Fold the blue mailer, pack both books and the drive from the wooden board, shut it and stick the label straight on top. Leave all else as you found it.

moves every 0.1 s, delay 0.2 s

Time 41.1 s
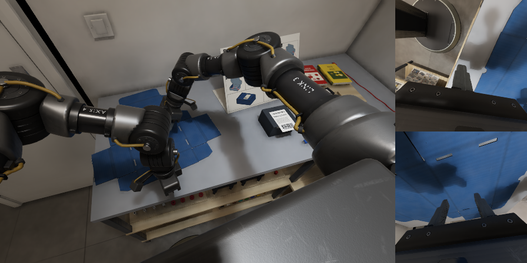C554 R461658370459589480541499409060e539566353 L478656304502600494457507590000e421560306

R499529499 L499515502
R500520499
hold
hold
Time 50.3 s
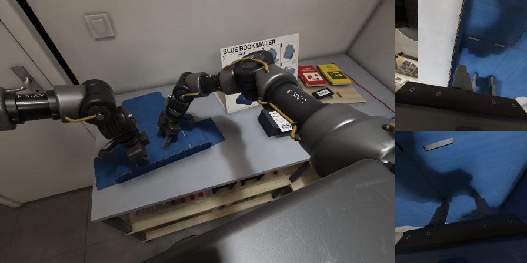C554 R460669364457588481541500409059e539577352 L453649329515599508459499591000e394555298

L486514455501500494500
L484532469501500495500
L483545483
L481544505500500498500
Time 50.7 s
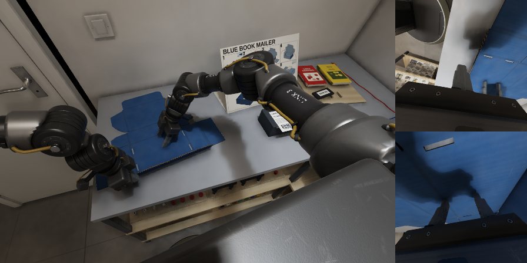C554 R460669363457588481541500409059e539577352 L448649308522597511459499591000e378558287

L479533521500502499500
L475518526502509500500
L473507522505517502500
L475501522507522503500e496490498
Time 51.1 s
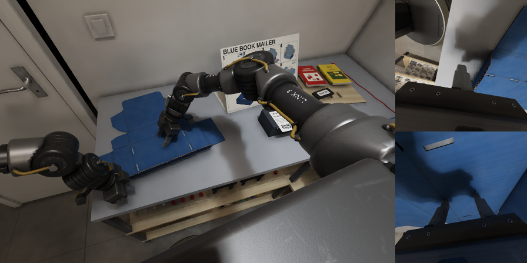C554 R460669363457588481541500409059e539577351 L441665307525596511459500591000e372570280

L479500526507524503500e501487504
L487501532506524503500
L494501534506523503500
L503500533506523503500
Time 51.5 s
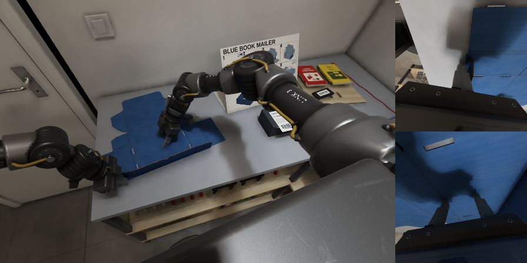C554 R460669364457588481541500409059e539577352 L432666316525596512485492599000e370568279

L510500532506524503500
L519500528506524503500
L524501523507523503500
L529501516507523503500
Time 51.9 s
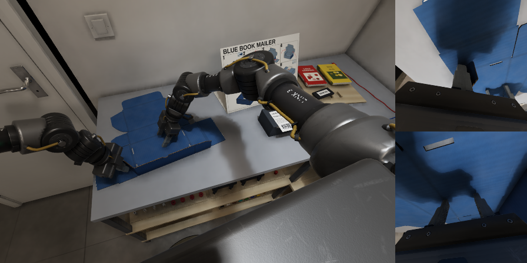C554 R460669363457588481541500409059e539577352 L432666328525596511518484597000e377565285

L531501508506523503500
L532501499506523503500e523495515
L528500496506524503500e519493512
L507498508505528505500e519486512
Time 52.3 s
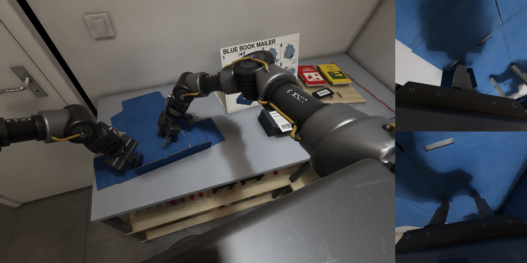C554 R460669363457588481541500409059e539577352 L443666335525596511548478585000e387565293

L485495525503531509500
L467493536502529511500
L462494534501523510500e515492509
L452496527499514509500e503503502
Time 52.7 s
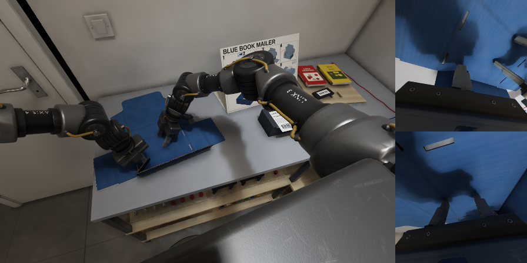C554 R460669364457588481541500409059e539577352 L447665338521597509577477560000e395560298

L446498520497506509500e499507498
L441500517496501509500e501508500
L442503516496500509500e506511502
L441508516495499511500e516519504
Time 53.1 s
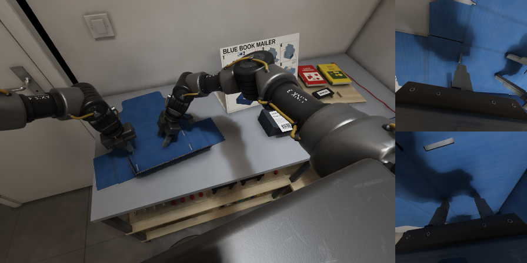C554 R460669363457588481541500409059e539577351 L429663348510599505591489541000e398558299

L445512514495500511500e525527507
L465510508496500508500e523522507
L485505504e512510503
Le503502500
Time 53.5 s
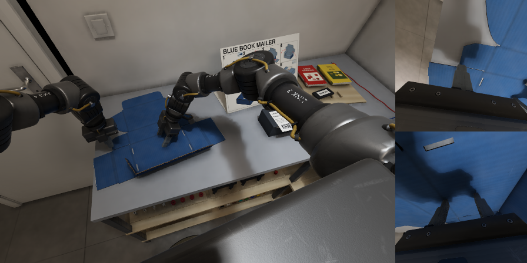C554 R460669363457588481541500409059e539576352 L407665354497600498591503541000e404565301

hold
hold
hold
hold
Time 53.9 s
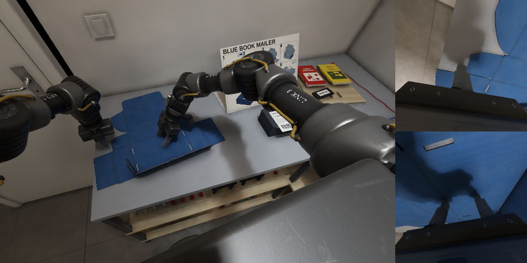C554 R460669363457588481541500409059e539577352 L403666355494600497591507541000e407568302

L500502501
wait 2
L501508502
L501514503
L502516503
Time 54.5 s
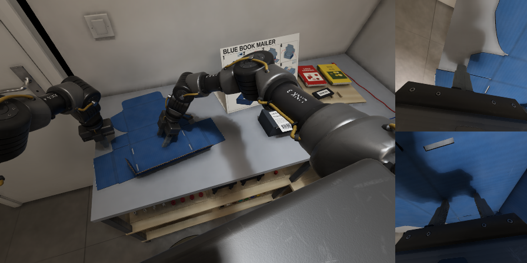C554 R460669363457588481541500409059e539577351 L403666355494600497591507541000e407568302

L502512503
L504508504
L506503505
L507500505
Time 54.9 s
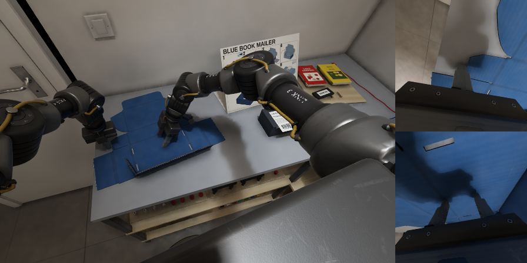C554 R460669363457588481541500409059e539577351 L404671355494600497591507541000e410573302

L505497503500500500500
L505491504
L507485504
L511478506
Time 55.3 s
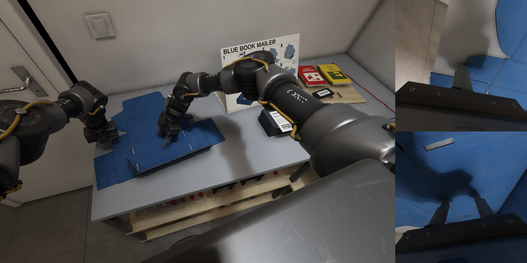C554 R460669364457588481541500409059e539577352 L405671356493600497591508541000e413573303

L515475508
L520475510502500499500
L525478513504500499500
L531482515505501498500
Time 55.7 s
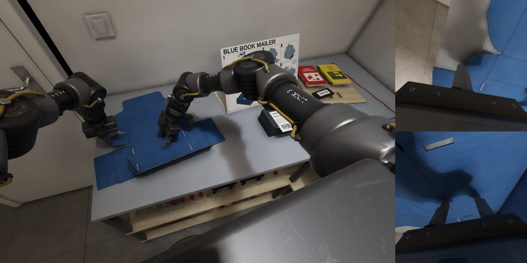C554 R461669364457588481541500409059e539577352 L407662357492600497591509541000e411567304

L535488517506501497500
L536497517506501497500
L534501518507500496500
L531510516507500496500
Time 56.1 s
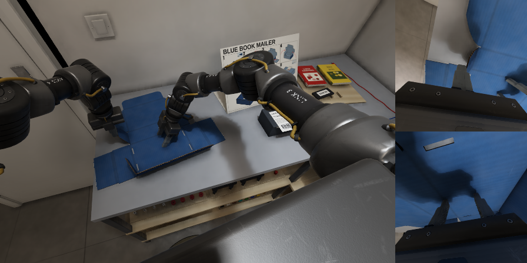C554 R460669364457588481541500409059e539577352 L415654361493600501591506542000e412560305

L527517514506500496500
L523525512505500496500
L519528510503500495500
L513530507502500496500
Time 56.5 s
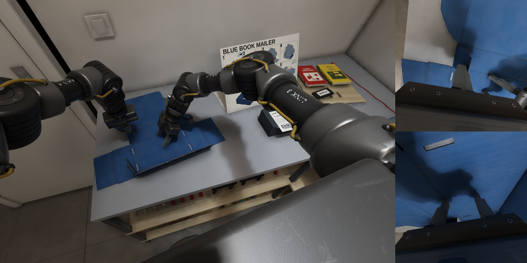C554 R460669363457588481541500409059e539577352 L430657367498599511591497541000e416563305

L508524505502500496500
L498494500
L489462494499500499500
L473449482495501500500
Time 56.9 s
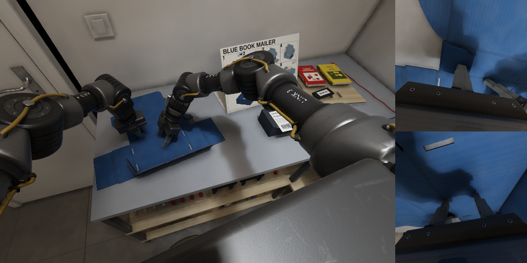C554 R460669363456588481541500409059e539577351 L435667369503599515591491541000e420572305

L461458469490501499500
L453476459489501500500
L452490453491500501500
L454505448493500503500e449491475
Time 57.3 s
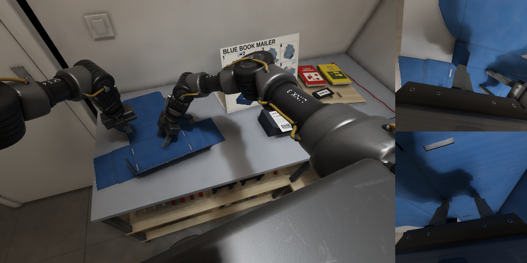C554 R460669363456588481541500409059e539577352 L427652363504599510591492541000e406559303

L455515446496500504500e449497472
L457522445496500504500
L460525447497500504500
L470534455497500504500
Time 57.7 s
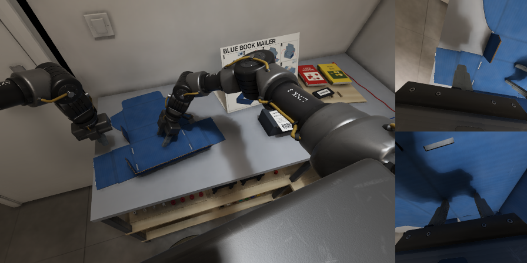C554 R460668363457588481541500409059e539576352 L410651344501600501591499541000e387554293

L481541466497500504500
L492539480498500503500
L499531492499500502500
L504517501
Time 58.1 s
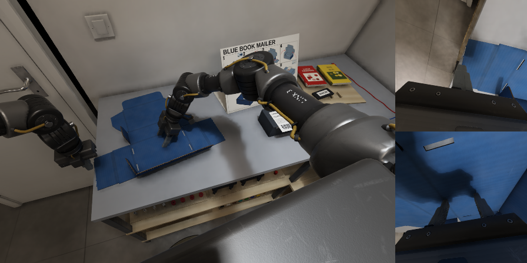C554 R460669364457588481541500409059e539577352 L398664326495600498591505541000e375561284

L507507504
L507501504
L506497504
L506491504
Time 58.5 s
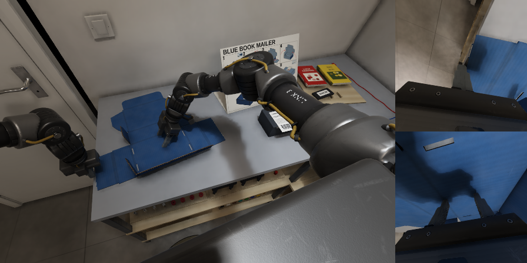C554 R460669364457588481541500409059e539577352 L397671324493600497591507541000e376566284

L507485504
L511479506
L515476508
L520475511
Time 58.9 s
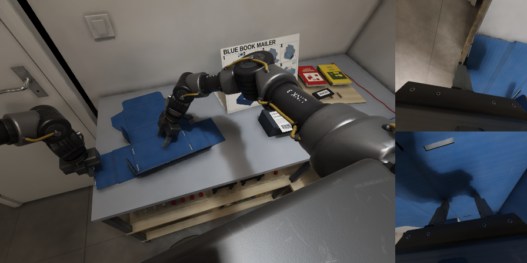C554 R461669364457588481541500409059e539577352 L398668324492600497591508542000e376564285

L525478513501500496500
L531482516503500492500e503489502
L534489517505501487500e497495498
L537497519507501485500
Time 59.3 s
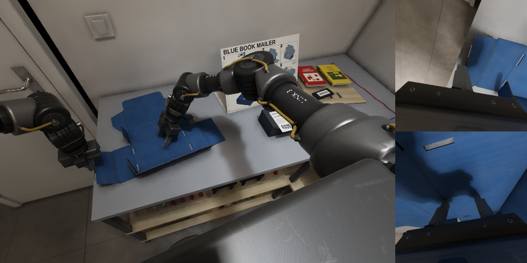C554 R461669364457588481541500409059e539577352 L402660325492600497590509542000e378558287

L533504517507500485500
L530510516507500485500
L523515513507500486500
L502506506514498487500
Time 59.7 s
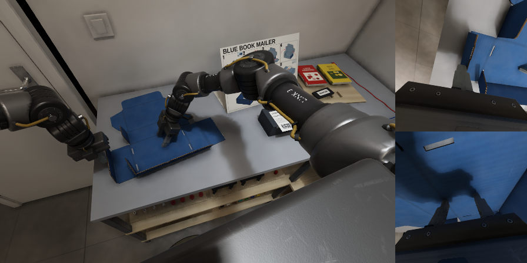C554 R460669363457588481541500409059e539576351 L416655331509599505591490541000e376558285

L476493499521495489500
L455494494526492491500
L451508494527491494500
L463523501527489496500
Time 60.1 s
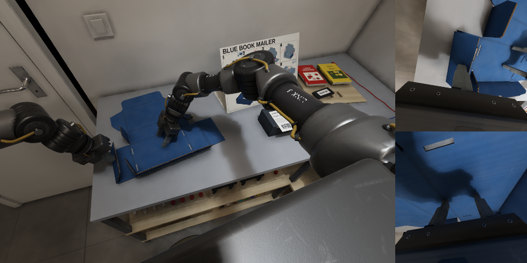C554 R460669363456588480541500409059e538576351 L417656334526594523586467539000e365565274

L482530508526488497500e489543455
L502526512521489498500
L514516514516491499500
L517505512509494500500
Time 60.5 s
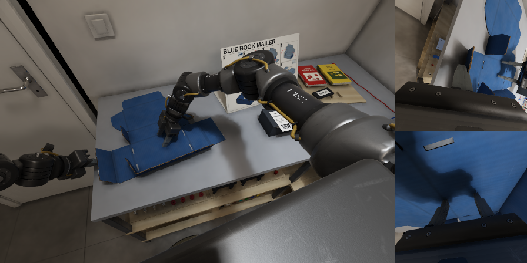C554 R460669363457588481541500409059e539576352 L404663334526578557578448535000e354577250

L514500508504497500518
L509492506503499497500
L508488505503501492538
L510486506505501488500
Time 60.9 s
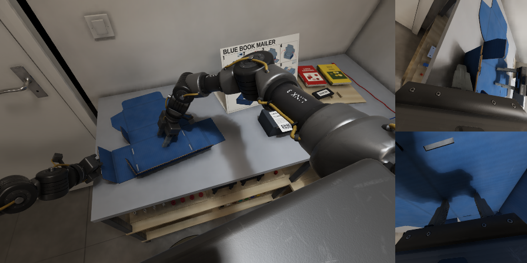C554 R460669363457588481541500409059e539577351 L409666337521569570575443534000e356587249

L513486508506501485535
L518489510507500485500
L522491511507500486511
L527490513504500491500
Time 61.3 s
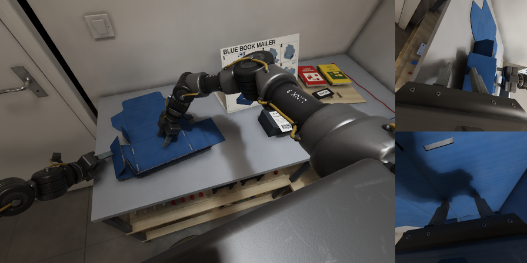C554 R460669364457588481541500409059e539577352 L412661339530561574566431530049e355587246

L531488515501501496504e509503519
L533486516e510498524
L531487516499501500504e510497524
L529489515498500503500e512496526
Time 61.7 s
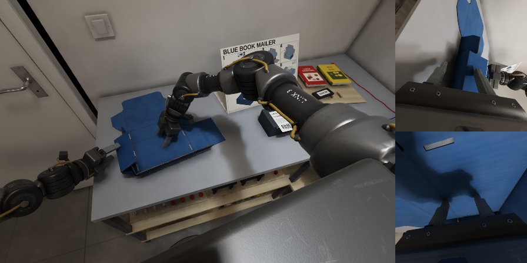C554 R460669364457588481541500409059e539577352 L421656343537551577556421526064e358591248

L528493514497500507500e514494531
L529496514496500508500
L528499514497501507500
L519500510498501504500
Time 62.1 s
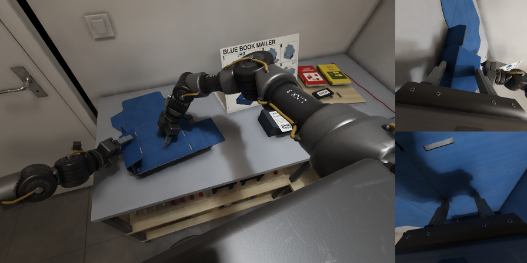C554 R460669364457588481541500409059e539577352 L433652349535555576559424527068e362590259

L510500506
hold
L502500502500500499500
L502501502
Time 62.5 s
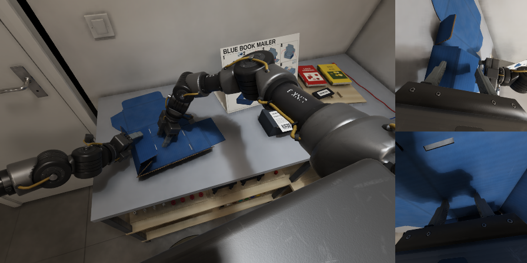C554 R460669363457588481541500409059e539576352 L440651352531560574565430529068e367588267

hold
hold
hold
L497478499495503502500
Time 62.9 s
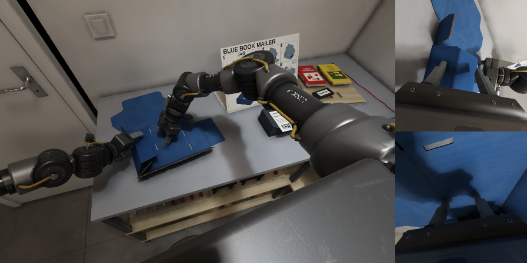C554 R460669363457588481541500409059e539576352 L440651352531560574565430530068e367588267

L492454496491506505500
L486437495488507508503e490427516
L488442493486506510507e499425520
L503463493483504519500e529426544
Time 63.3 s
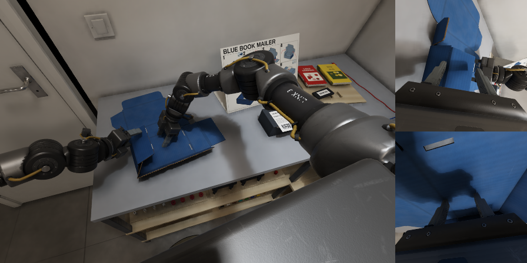C554 R460669363457588481541500409059e539576352 L439643351531564570568433531068e365580269

L519488495481502529500
L528509503482500534500
R502510498 L528520510485499532500
R502499498 L524535516489499525500
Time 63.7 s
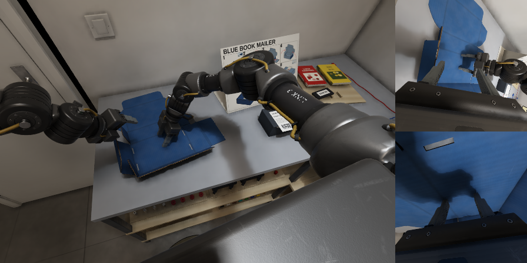C554 R461669364457588481541500409059e540576352 L440627348518582554583458537075e375553284

R502485498500500499460 L520546519492499519500
R505473498501500499460 L513556515496500511500
R510465498501500499460 L508559507498500506500
R524469494501500497460e525473508 L502561501e516542501
